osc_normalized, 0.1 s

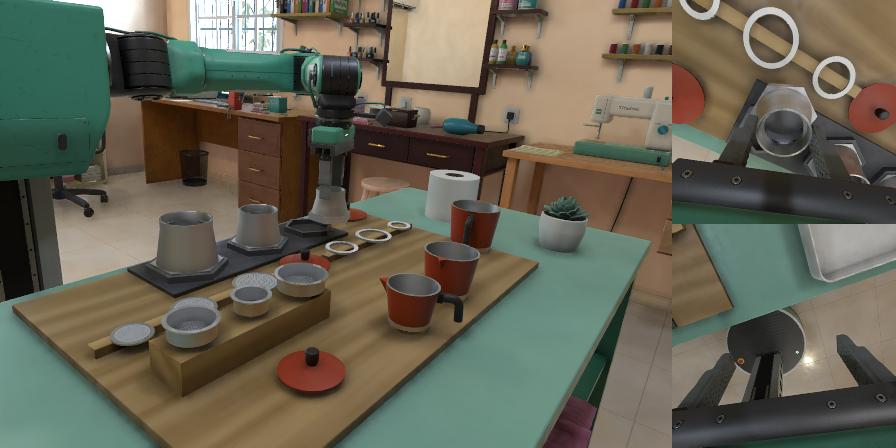R 380 -196 267, 1 0 -100, 0 -100 0, 110. L 436 460 117, 1 0 -100, 47 -88 0, 56. Base. Camera 1099 -144 337, -69 65 -31, 67 74 6

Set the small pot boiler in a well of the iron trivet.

[0.000, 0.000, 0.000, 0.000, 0.000, 0.000, -1.00, -0.086, -0.016, -0.013, 0.003, 0.001, 0.023, 0.13, 0.000, 0.000, 0.000]
